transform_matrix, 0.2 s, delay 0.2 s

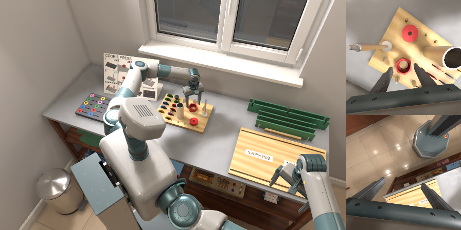R 469 -393 333, 0 0 -100, 0 100 0, 128. L 660 409 71, 1 0 -100, -95 31 -1, 74. Base. Camera -101 -451 1330, 36 53 -77, 80 -60 -4
right matrix: -1.000 0.000 -0.002 0.469 0.000 1.000 0.001 -0.393 0.002 0.001 -1.000 0.333; gripper: 0.128
left matrix: -0.309 -0.951 0.006 0.660 -0.951 0.309 0.000 0.409 -0.002 -0.005 -1.000 0.071; gripper: 0.074
base: 0.000 0.000 0.000

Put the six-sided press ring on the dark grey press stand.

right matrix: -1.000 0.000 -0.002 0.469 0.000 1.000 0.002 -0.393 0.002 0.002 -1.000 0.333
left matrix: -0.309 -0.951 -0.003 0.660 -0.951 0.309 -0.004 0.409 0.005 0.001 -1.000 0.049
